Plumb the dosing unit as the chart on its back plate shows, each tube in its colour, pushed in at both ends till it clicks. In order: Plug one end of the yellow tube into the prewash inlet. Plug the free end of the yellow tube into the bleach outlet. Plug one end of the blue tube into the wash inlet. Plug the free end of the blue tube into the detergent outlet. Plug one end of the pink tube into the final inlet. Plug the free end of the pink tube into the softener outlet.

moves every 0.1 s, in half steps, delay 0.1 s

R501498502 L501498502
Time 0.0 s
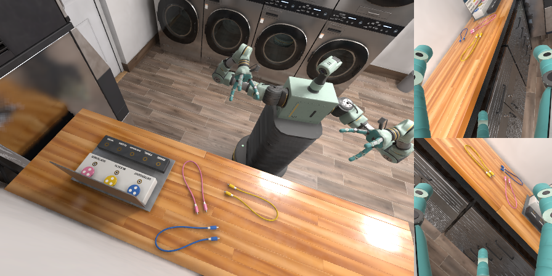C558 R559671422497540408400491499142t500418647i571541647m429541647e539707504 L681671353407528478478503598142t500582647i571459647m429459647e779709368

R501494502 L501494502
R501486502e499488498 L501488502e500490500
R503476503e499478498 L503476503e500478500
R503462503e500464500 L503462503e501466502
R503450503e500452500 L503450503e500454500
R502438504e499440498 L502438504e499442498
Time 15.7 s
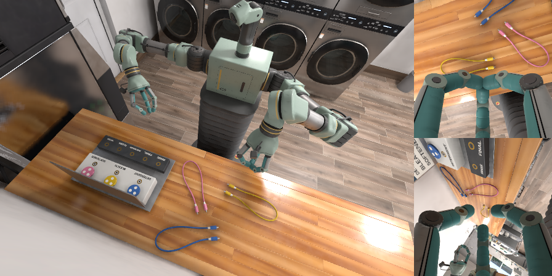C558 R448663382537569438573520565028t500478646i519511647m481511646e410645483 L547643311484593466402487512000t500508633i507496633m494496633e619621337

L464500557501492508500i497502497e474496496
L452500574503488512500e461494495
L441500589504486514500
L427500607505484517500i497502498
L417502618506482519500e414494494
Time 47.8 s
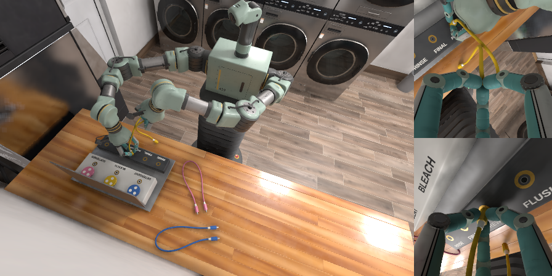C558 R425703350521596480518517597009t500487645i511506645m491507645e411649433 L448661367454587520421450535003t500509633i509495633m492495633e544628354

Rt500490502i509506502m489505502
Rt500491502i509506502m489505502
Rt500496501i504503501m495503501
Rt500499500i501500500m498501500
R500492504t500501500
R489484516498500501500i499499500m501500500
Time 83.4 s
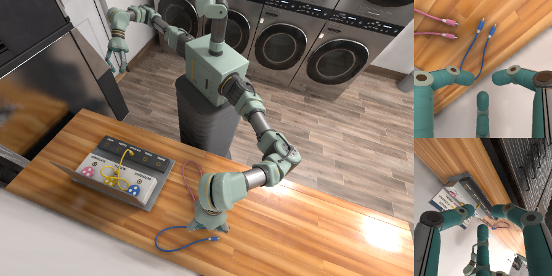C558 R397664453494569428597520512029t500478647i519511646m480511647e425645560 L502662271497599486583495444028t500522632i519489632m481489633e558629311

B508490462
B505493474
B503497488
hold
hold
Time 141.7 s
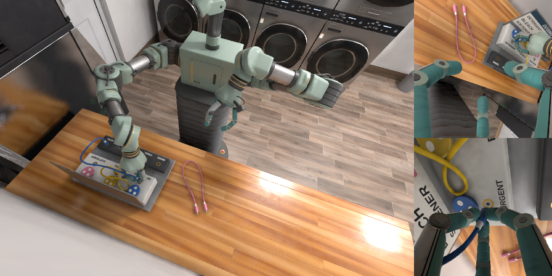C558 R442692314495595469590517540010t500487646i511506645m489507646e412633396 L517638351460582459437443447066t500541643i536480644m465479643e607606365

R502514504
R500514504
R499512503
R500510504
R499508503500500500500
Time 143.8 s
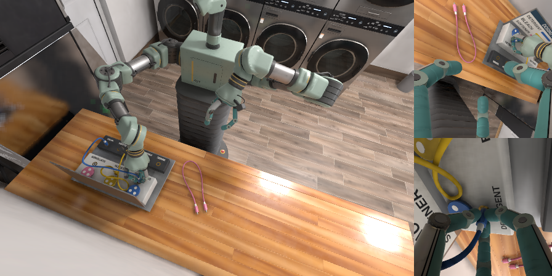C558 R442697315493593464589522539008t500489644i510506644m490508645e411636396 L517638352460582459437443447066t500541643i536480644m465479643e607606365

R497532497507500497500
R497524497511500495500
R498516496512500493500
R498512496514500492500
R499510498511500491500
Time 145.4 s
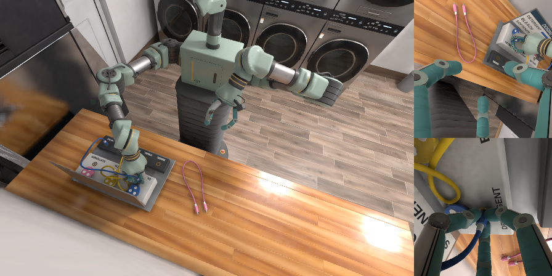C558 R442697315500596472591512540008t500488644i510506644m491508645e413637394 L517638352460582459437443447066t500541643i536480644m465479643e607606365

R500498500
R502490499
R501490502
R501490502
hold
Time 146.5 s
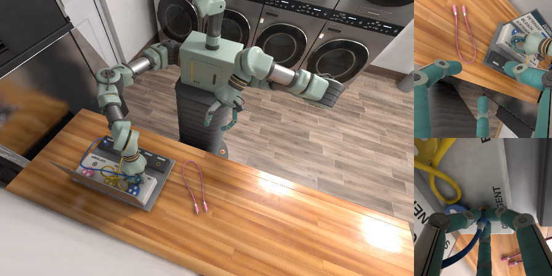C558 R442697314500597474591511540008t500489644i510506645m491509645e413636395 L517638351460582459437443447066t500541643i536480644m465479643e607606365

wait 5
Rt500533474i461478459m538474457 Lt500497497i496502494m504502494
Rt500524484i471483474m529479473 Lt500491493i490506489m510506489
Rt500504497i492495494m508492493 Lt500488490i490506490m510506490
Rt500491502i508505502m491501501 Lt500490492i491505494m509505494
Rt500490502i510506502m489503501 Li492504498m508505498
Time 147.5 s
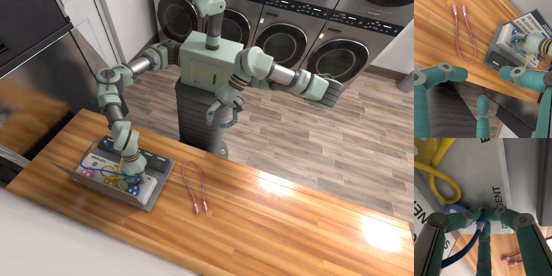C558 R442697314500597474591511540012t500485645i511506644m489508645e413636395 L517638351460582459437443447042t500529634i525486633m475486633e607606365

Rt500490502i510507503m489503502 Li495503500m505503500
Rt500493501i506504501m494503501 Lt500498500i496502500m504502500
Rt500495501i501501501m499501501 Lt500495500
Rm501500500 Lt500500499i496502498m504502498
Rt500499500 Lt500498498i493504496m506504497
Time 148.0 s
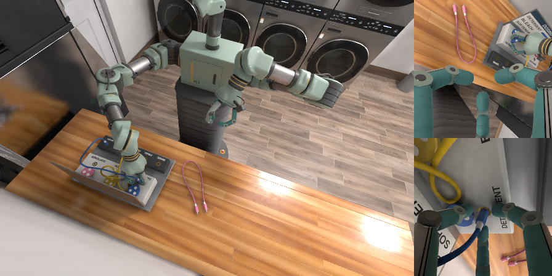C558 R442697315500597474591511540031t500474647i519511647m480511647e413636395 L517638351460582459437443447029t500524633i519489633m481489632e607606365

R500496509t500501500 L497502503503498501500t500499499i498501499m502501499
R501482526 L487520499513486501500t500495499i496502498m504502498
R501464552t500502500i501501500 L472546497524472500500t500498501i504498502m496498502
R503440582t500502499 L456576493539452498500t500499501
R509426605i500500499 L443598490549436498500
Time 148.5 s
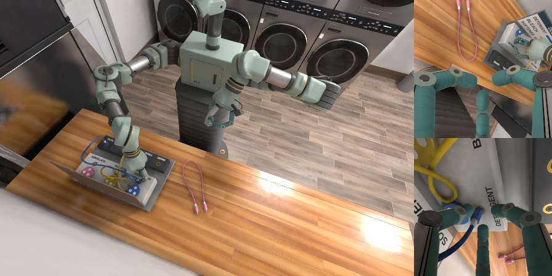C558 R442693321500597474591511540030t500476647i519511647m480511647e408633398 L514644350465586464445449433025t500522632i517490632m483490632e602607362

R525422620t500502500 L434612490555424495500
R541426626500498500500t500501500 L433620488555420491500
R553432630500496500500 L433622488551416486500
R555440629501490497500 L434624485547416483500
R543456632500472496500 L437624486542416481500
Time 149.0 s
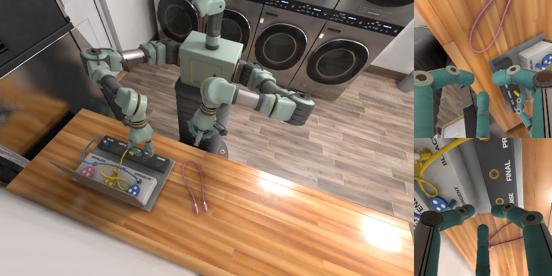C558 R450678345500596473590512542028t500478646i519511646m481511647e399622410 L501668348486598485490483402028t500522632i519489632m481489632e579616350

R523474630500450491500 L444624488535424480500
R497496613497430488500 L457616493525442482500
R475514592494420487500 L471606498514462487500
R462530572487414486500 L485588500507480495500
R453538558483414486500 L495570502
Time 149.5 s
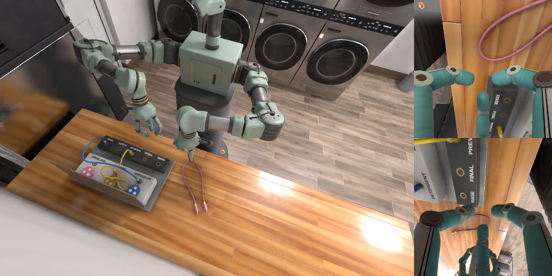C558 R450677364516595474569508572028t500478646i519511646m481511647e389624423 L493690346500600500527500404028t500522632i519489632m481489632e564628346

R451542548478414486500 L501542502500496500500
R451542543475416487500 L503520503
R453540538473424488500
R458536534473434488500
R465530529475446489500
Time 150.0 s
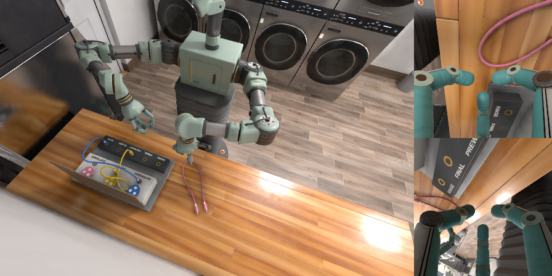C558 R440686374542588476516519597028t500478646i519511646m481511647e375640446 L492697346500600500530500404028t500522632i519489632m481489632e563634345

R475522522479456492500 L504498500
R487512515 L504498500
R495504509493486499500
hold
hold
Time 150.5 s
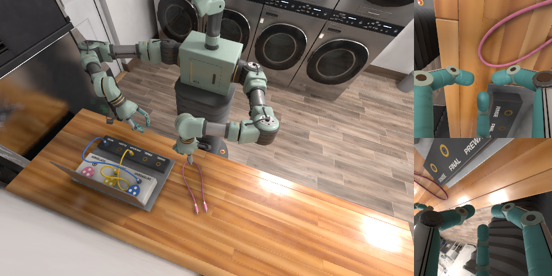C558 R437689377550584477498528596028t500478646i519511646m481511647e373644452 L493697346500600500529500404028t500522632i519489632m481489632e563634345

R503498501
hold
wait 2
R506498499 L505498502
L507498501
hold
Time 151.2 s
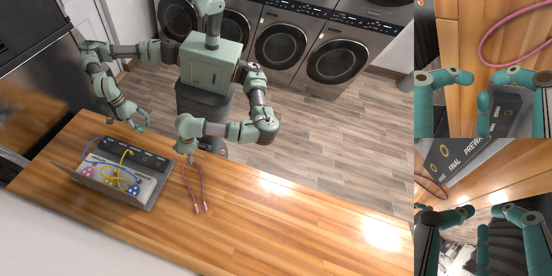C558 R437690377550584477498528596028t500478646i519511646m481511647e374644452 L493697346500600500529500404028t500522632i519489632m481489632e563634345

R505496502
hold
hold
L503500501
L503512503
L503530503
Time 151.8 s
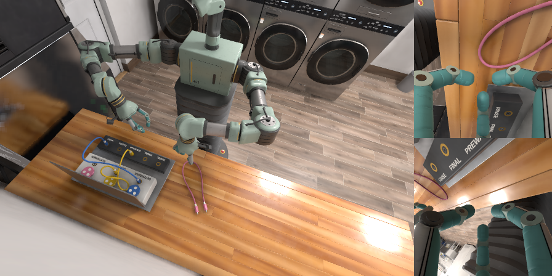C558 R437689377550584477498528596028t500478646i519511646m481511647e374644452 L493698346500600500530500404028t500522632i519489632m481489632e563635345

L505554502500502500500
L505572502
L505576502
L506572504
L503560503
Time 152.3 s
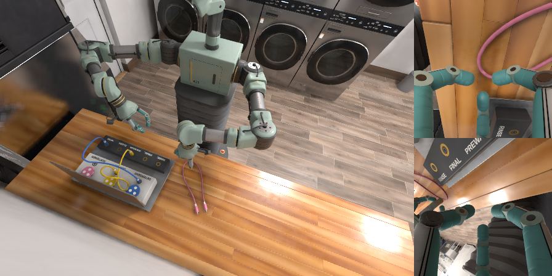C558 R437689377550584477498528596028t500478646i519511646m481511647e374644452 L493711346500600500529500404028t500522632i519489632m481489632e563643344

L503548503
L503530503
hold
hold
hold
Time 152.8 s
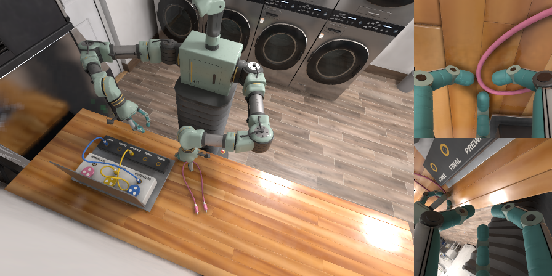C558 R437689377550584477498528596028t500478646i519511646m481511647e373644452 L493717346500600500529500404028t500522632i519489632m481489632e563647344

L503500501t500494500i496502500m504502500
hold
hold
Lt500497500i496502500m504502500
Lt500497501i496502501m504502501
hold
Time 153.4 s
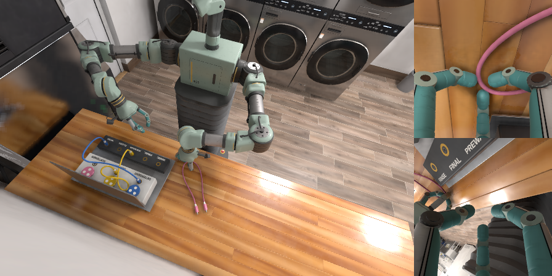C558 R437689377550584477498528596028t500478646i519511646m481511647e374644452 L493718346500600500529500404017t500516632i514492632m486492632e563647344

Lt500496500i496502500m504502500
Lt500496500i496503500m504503500
Lt500495500i495503500m505503500
Lt500496500
Lt500495500i495502500m505502500
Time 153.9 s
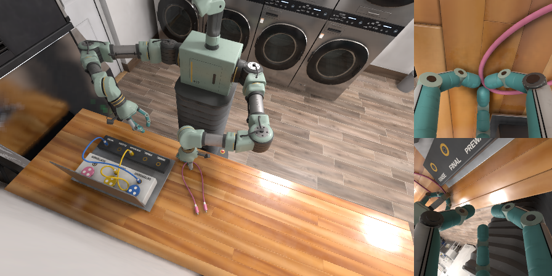C558 R437689377550584477498528596028t500478646i519511646m481511647e374644452 L493717346500600500529500404008t500510633i511494633m489494633e563647344

Lt500494499i499500499m501500499
Lt500497498i496502498m504502498
Lt500494495i491505494m508505494
R503498501 Lt500492493i488508491m512508491
Lt500491493i486508490m514508490
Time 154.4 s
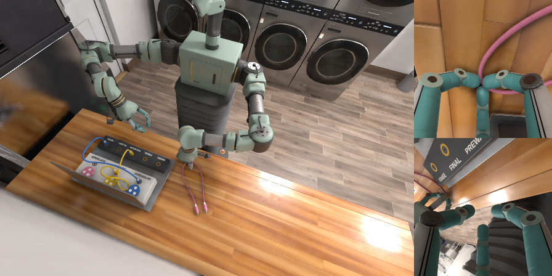C558 R437689377550584477498528596028t500478646i519511646m481511647e374644452 L493717346500600500529500404007t500509634i511494634m489493634e563647344

L505494502
L505480502
L506448499500502500500
L505404496499504503500
L505370491495508504500
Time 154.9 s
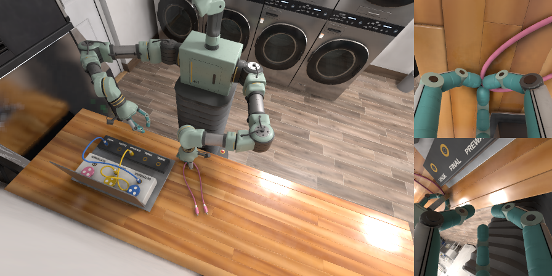C558 R437690377550584477498528596028t500478646i519511646m481511647e374644452 L494713346500600500528500404005t500508633i510495633m490494634e564643344

L508352488492510506500
L511348484489512505500
L511346480489514505500
L512348477487518506500
L514348472484522507500
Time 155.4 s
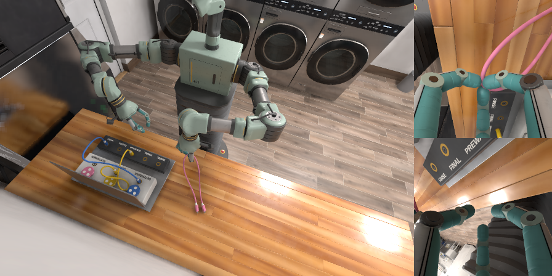C558 R437689377550584477498528596028t500478646i519511646m481511647e374644452 L495684342496600494521495402005t500508633i510495634m490494634e568624347

L517352464478526510500
L519356454473532512500
L521366449470534511500
L521382449469534509500
L519404454470530507500
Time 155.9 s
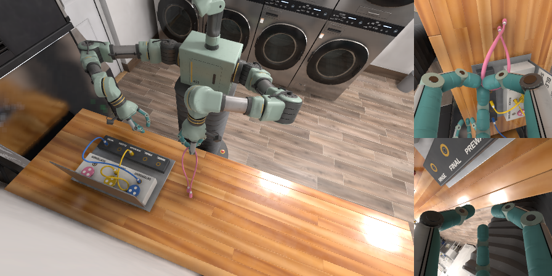C558 R437690377550584477498528596028t500478646i519511646m481511647e374644452 L497658335488598481504482402005t500508633i510494634m490494634e574610352

L517426464476526504500
L513448475482518504500
hold
L505486496
hold
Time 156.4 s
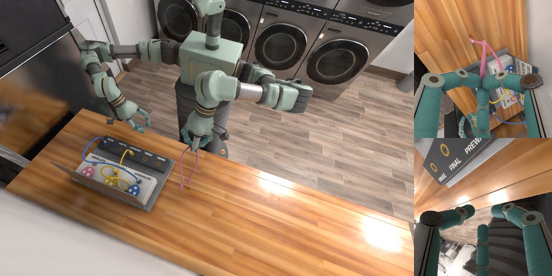C558 R437690377550584477498528596028t500478646i519511646m481511647e374644452 L499644327480593469489466406005t500508633i510494634m490494634e579604356

L503498501498500501500
L503498503
hold
hold
hold
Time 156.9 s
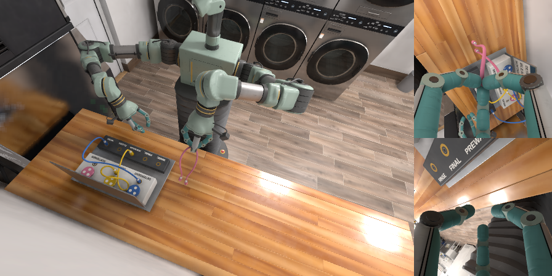C558 R437690377550584477498528596028t500478646i519511646m481511647e374644452 L499643327480593468489466407005t500508633i510494634m490494634e579604356

hold
hold
hold
hold
hold
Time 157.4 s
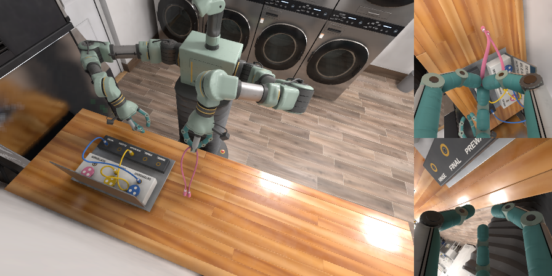C558 R437690377550584477498528596028t500478646i519511646m481511647e374644452 L499643327480593468489466407005t500508633i510494634m490495633e579604356

hold
hold
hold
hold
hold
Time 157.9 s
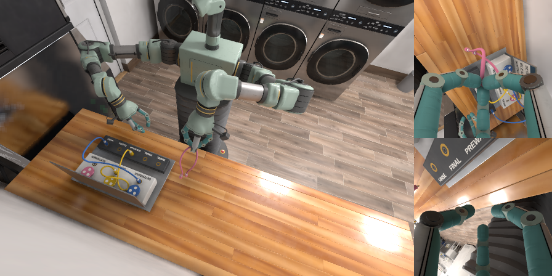C558 R437690377550584477498528596028t500478646i519511646m481511647e374644452 L499643327480593468489466407004t500508632i510494634m490494634e579604356

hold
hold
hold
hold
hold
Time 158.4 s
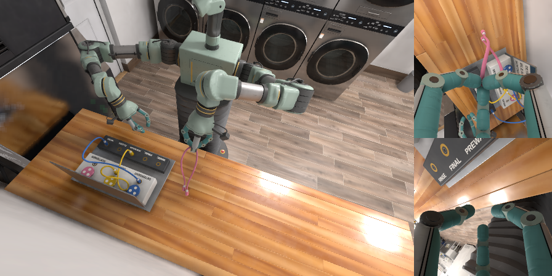C558 R437690377550584477498528596028t500478646i519511646m481511647e374644452 L499643327480593468489466407004t500508632i510494634m490495633e579604356

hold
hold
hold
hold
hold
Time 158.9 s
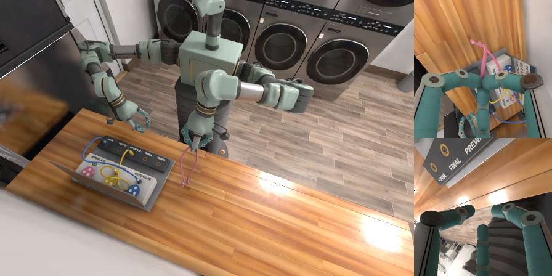C558 R437690377550584477498528596028t500478646i519511646m481511647e374644452 L499643327480593468489466407004t500508632i509494634m490495633e579604356

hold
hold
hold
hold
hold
